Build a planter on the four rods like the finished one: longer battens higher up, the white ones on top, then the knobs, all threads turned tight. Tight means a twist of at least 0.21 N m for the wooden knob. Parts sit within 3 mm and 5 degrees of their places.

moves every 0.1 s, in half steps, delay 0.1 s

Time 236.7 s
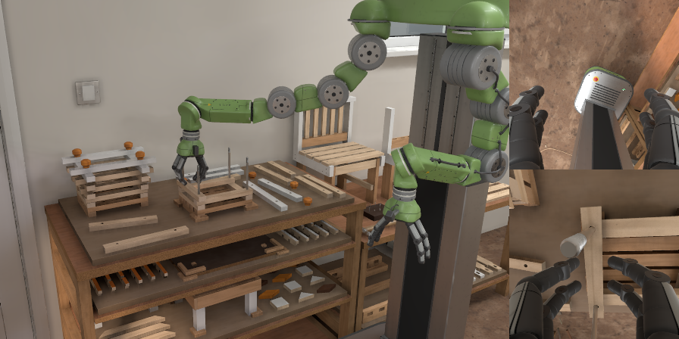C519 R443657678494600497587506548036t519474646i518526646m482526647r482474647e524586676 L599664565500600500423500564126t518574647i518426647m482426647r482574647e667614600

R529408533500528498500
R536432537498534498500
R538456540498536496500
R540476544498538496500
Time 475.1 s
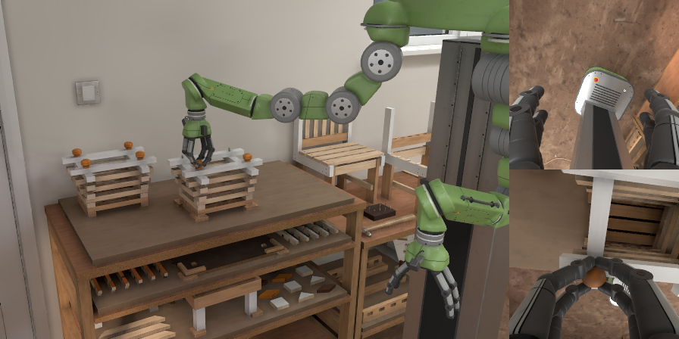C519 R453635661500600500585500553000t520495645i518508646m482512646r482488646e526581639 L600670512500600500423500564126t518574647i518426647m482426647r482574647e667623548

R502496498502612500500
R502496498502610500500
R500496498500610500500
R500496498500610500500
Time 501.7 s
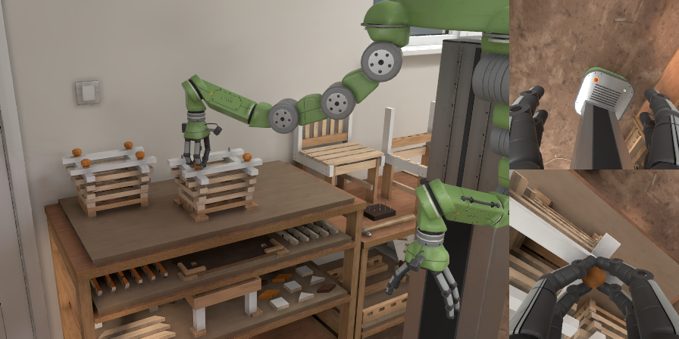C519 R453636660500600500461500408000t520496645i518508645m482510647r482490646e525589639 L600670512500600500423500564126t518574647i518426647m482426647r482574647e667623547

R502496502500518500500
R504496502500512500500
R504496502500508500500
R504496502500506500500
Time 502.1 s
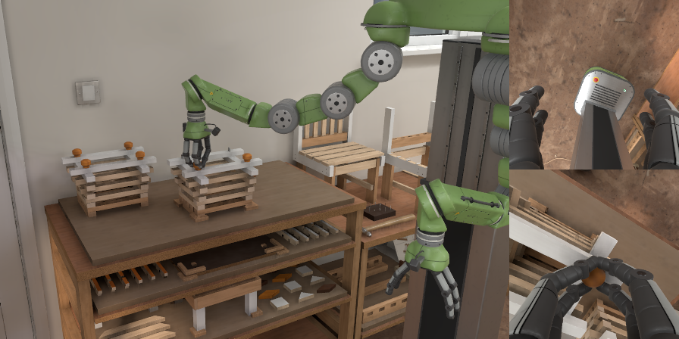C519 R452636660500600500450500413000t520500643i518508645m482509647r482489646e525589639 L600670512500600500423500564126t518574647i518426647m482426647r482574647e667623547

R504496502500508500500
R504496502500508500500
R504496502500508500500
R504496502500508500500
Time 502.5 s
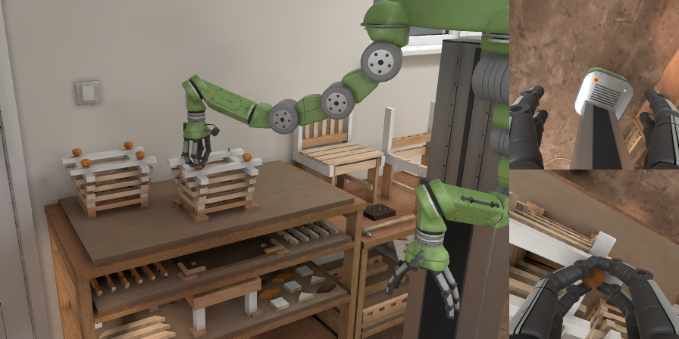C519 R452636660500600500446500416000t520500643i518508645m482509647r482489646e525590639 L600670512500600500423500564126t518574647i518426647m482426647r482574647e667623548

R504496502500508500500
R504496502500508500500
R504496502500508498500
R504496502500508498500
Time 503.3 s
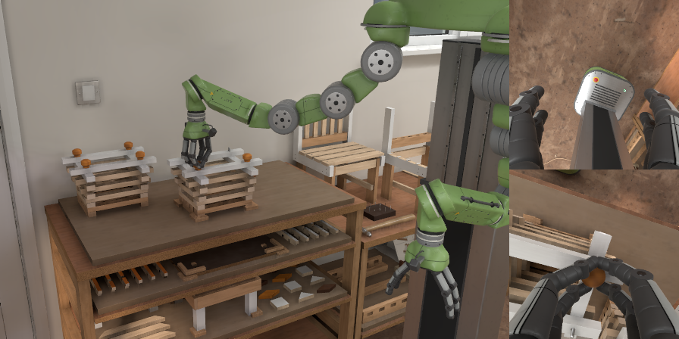C519 R452636660500600500432500427000t520500643i518508645m482509647r482489646e525590639 L600670512500600500423500564126t518574647i518426647m482426647r482574647e667623548

R504496502500524500500
R504496502500524498500
R504496500500524498500
R504496500500524500500
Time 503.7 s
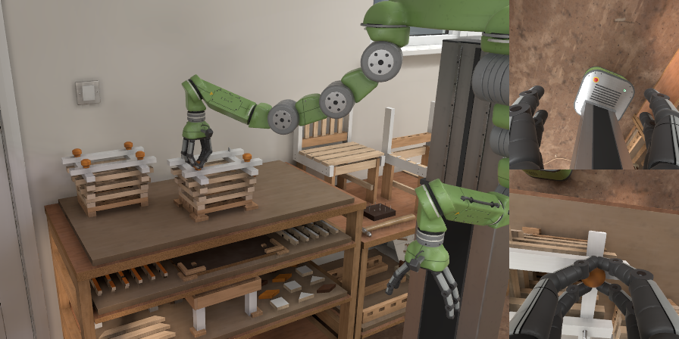C519 R452636660500600500420500440000t521500643i518508645m482509647r482489646e525590639 L600670512500600500423500564126t518574647i518426647m482426647r482574647e667623548

R504496502500524500500
R506496502500524500500
R506496500500524500500
R504496500500524500500
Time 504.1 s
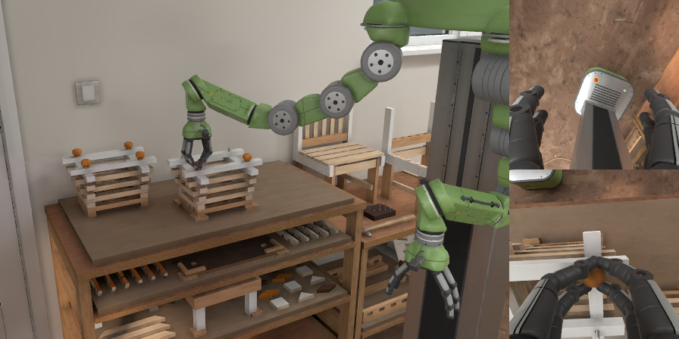C519 R452636660500600500411500455000t520500643i518508645m482509647r482489646e525590639 L600670512500600500423500564126t518574647i518426647m482426647r482574647e667623548

R504496500500524500500
R506496500500524500500
R506496500500524498500
R504496500500524498500
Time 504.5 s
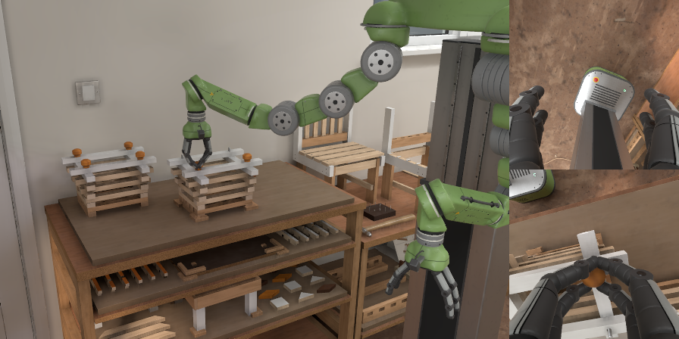C519 R452636660500600500404500471000t520500643i518508645m482509647r482489646e525591639 L600670512500600500423500564126t518574647i518426647m482426647r482574647e667623548

R504496500500524500500
R506496500500524500500
R506496500498524500500
R504496500498524500500
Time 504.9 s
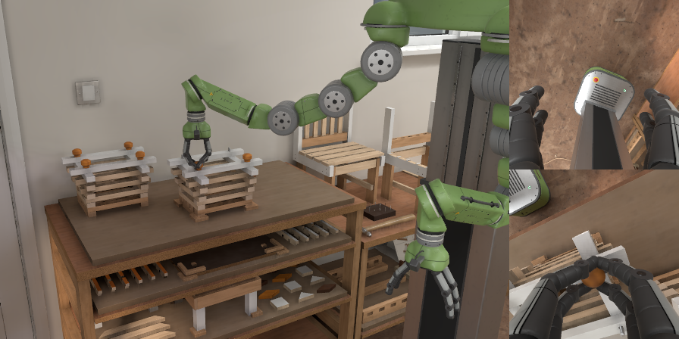C519 R452636660500600500401500488000t520500643i518508645m482509647r482489646e525591639 L600670512500600500423500564126t518574647i518426647m482426647r482574647e667623548

R504496500500518500500
R504496500500512500500
R504496500500510500500
R506496500500508500500
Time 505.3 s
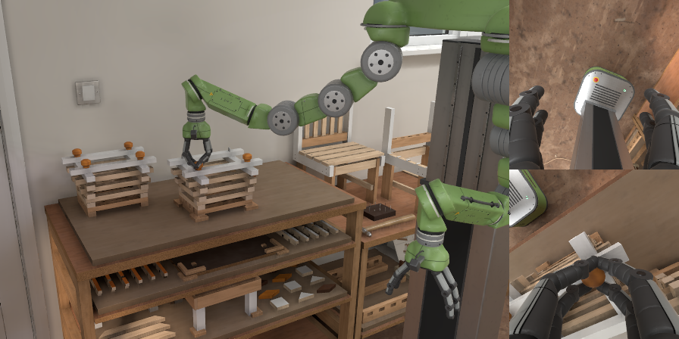C519 R452636660500600500400500499000t520500643i518507645m482509647r482489646e525591639 L600670512500600500423500564126t518574647i518426647m482426647r482574647e667623548

R506496500500508500500
R504496500500510500500
R504496500500510500500
R506496500500508500500
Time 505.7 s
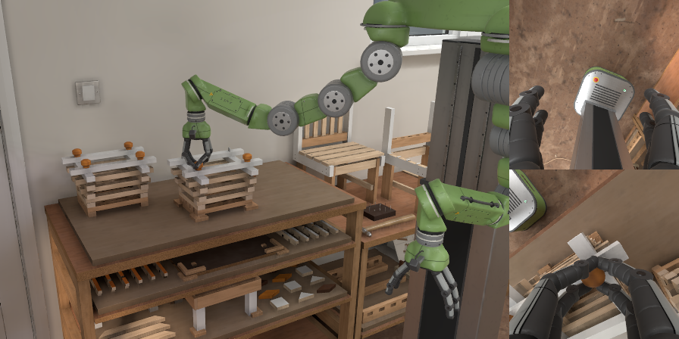C519 R452636660500600500400500505000t520500643i518507645m482509647r482489646e525591639 L600670512500600500423500564126t518574647i518426647m482426647r482574647e667623548

R506496500498508500500
R504496500498510500500
R504496500500510500500
R506496500500510500500
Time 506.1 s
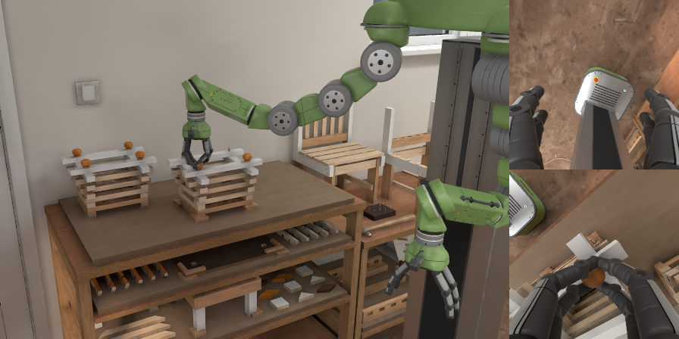C519 R452636660500600500401500510000t520500643i518507645m482509647r482489646e525591639 L600670512500600500423500564126t518574647i518426647m482426647r482574647e667623548

R504496500500516500500
R504496500500522500500
R506496500500524500500
R506496500500526500500
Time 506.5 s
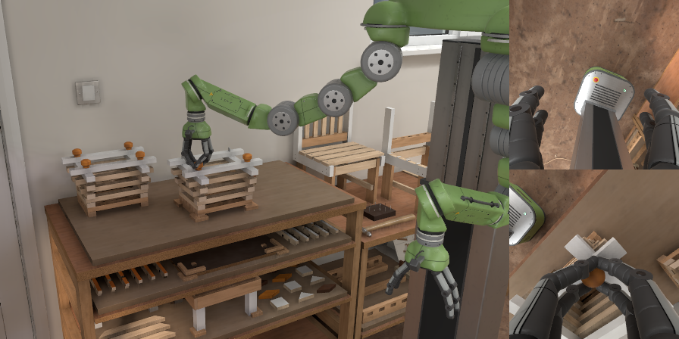C519 R452636660500600500402500522000t520500643i518507645m482509647r482489646e525591639 L600670512500600500423500564126t518574647i518426647m482426647r482574647e667623548

R504496500500526500500
R504496500498524500500
R506496500498524500500
R506496500500526500500
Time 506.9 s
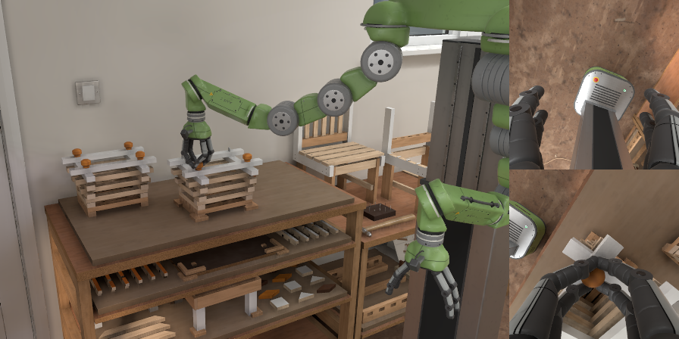C519 R452636661500600500407500536000t520500643i518507645m482509647r482489646e525591639 L600670512500600500423500564126t518574647i518426647m482426647r482574647e667623548

R504496500500526500500
R504496498500524500500
R506496498500518500500
R506496500500514500500
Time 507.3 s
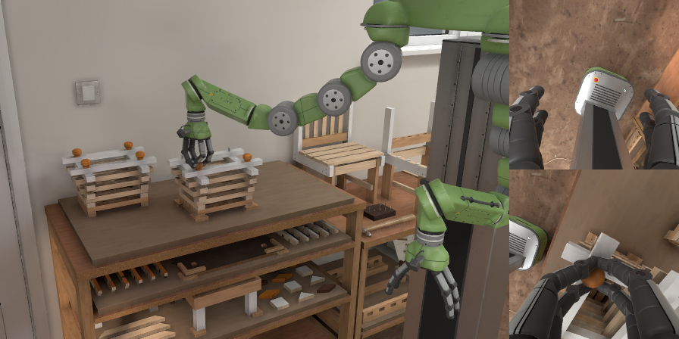C519 R452636661500600500415500553000t520500643i518506645m482510647r482489646e525591639 L600670512500600500423500564126t518574647i518426647m482426647r482574647e667623548

R504496498500498500500
hold
Rr500520490
hold
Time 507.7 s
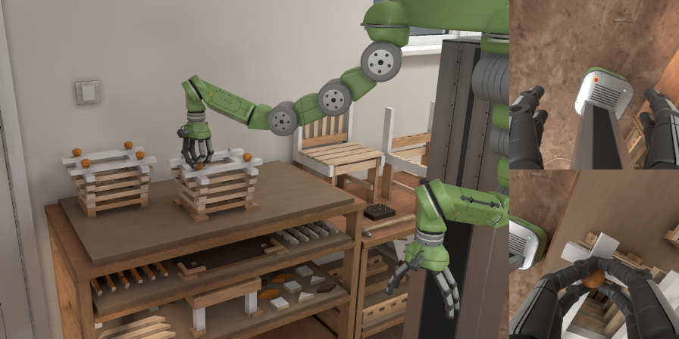C519 R452636661500600500414500552000t520500643i518507645m482510647r482489646e525591639 L600670512500600500423500564126t518574647i518426647m482426647r482574647e667623548

hold
Rt499507496
Rt499500499i500492495m500486493r500513494
Rt499487502i500505500m500501498r500499499
Rt499478504i500515502m500512500r500489501
R504496498t498477504i500517502m500514500r500488501
Rt498481503i500517502m500514501r500488501
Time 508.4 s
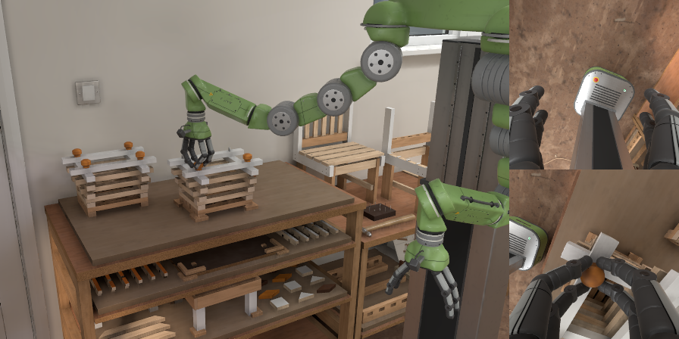C519 R452636661500600500415500552004t521491645i518511645m482512646r482486646e524591639 L600670512500600500423500564126t518574647i518426647m482426647r482574647e667623548

Rt498493500i500508500m500507500r500493500
Rt499500500i500502500m500502500r500498500
R502496502i500498500m500499500r500501500
R506478504500496500500
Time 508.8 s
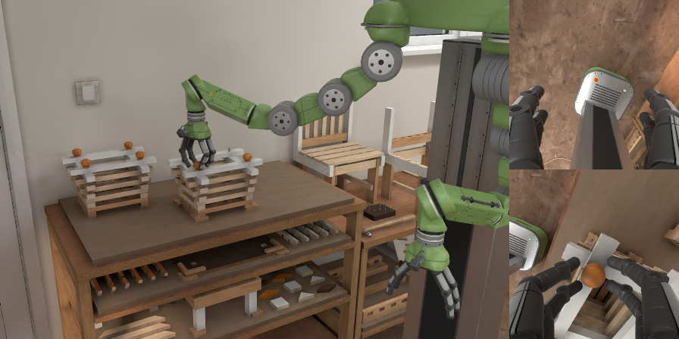C519 R452636660500600500415500553033t518475647i518525647m482524646r482475647e524591639 L600670512500600500423500564126t518574647i518426647m482426647r482574647e667623547

R508460506500490500500
R512458512500482502500
R519466517500474500500
R523476523500468500500
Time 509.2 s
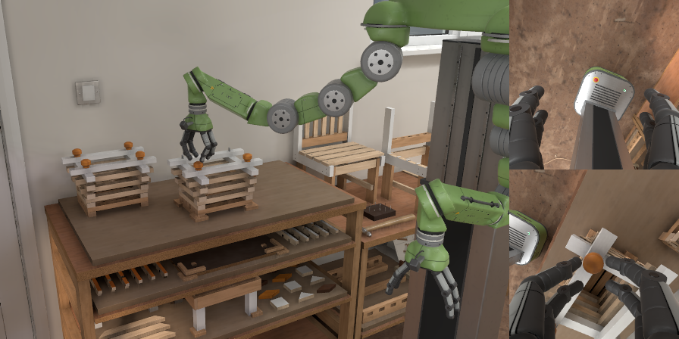C519 R454629663500600500410499544031t518477647i518523647m482523647r482477647e524590640 L600670512500600500423500564126t518574647i518426647m482426647r482574647e667623548

R523484527500464500500
R525494527500462498500
R523496525500462498500
R523498525500462500500
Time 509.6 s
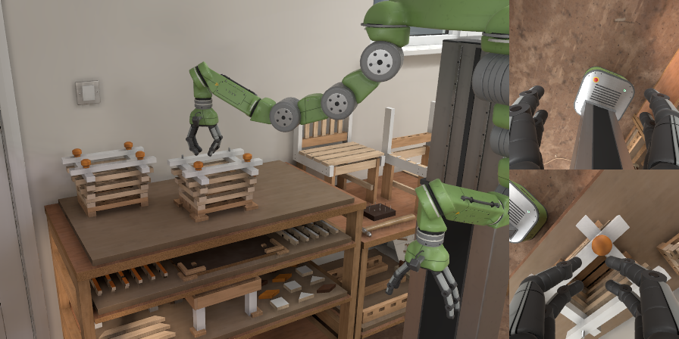C519 R458627668500600500402500518030t518477647i518523647m482523647r482477647e527589642 L600670512500600500423500564126t518574647i518426647m482426647r482574647e667623547

R525500525500462500500e516494509 Le500502500
R525498527500464500500
R523498525500464500500
R523500525500462500500
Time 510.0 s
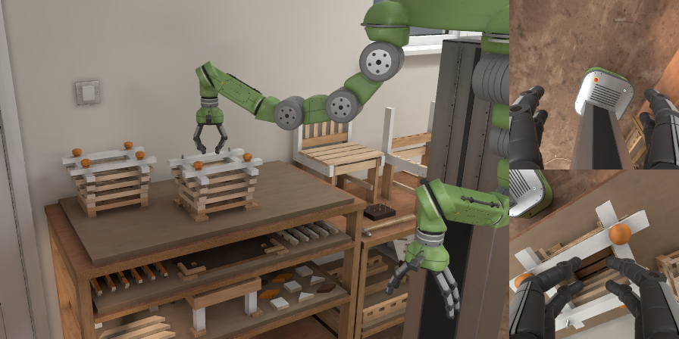C519 R463627674500600500400500490030t518477647i518523647m482523647r482477647e530588645 L600670512500600500423500564126t518574647i518426647m482426647r482574647e667623548

R525502525500462500500
R523500525500464500500
R523500527500464500500
R523500525500462500500
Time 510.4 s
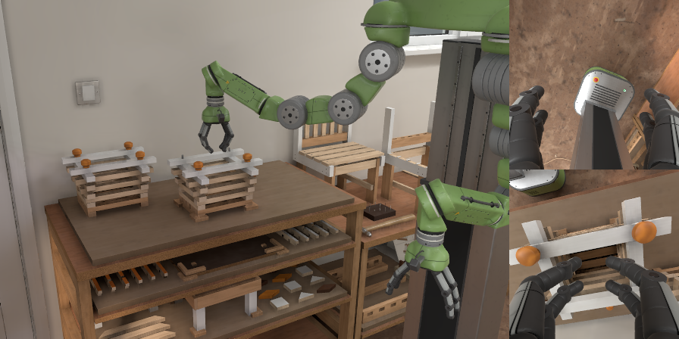C519 R467627680500600500407500463030t518477647i518523647m482523647r482477647e533588647 L600670512500600500423500564126t518574647i518426647m482426647r482574647e667623547

R525500525502462500500
R523500527502464500500
R523500527500464500500
R523500525500462500500
